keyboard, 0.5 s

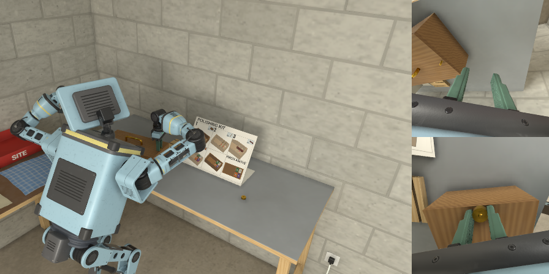R -222 1003 1687, 0 100 0, -25 0 -97, 24. L -709 917 1864, 43 87 25, -49 0 87, 39. Base. Camera 1137, 3 48 88, 100 -6 0

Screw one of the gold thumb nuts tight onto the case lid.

R> r1 s1 e37 x24
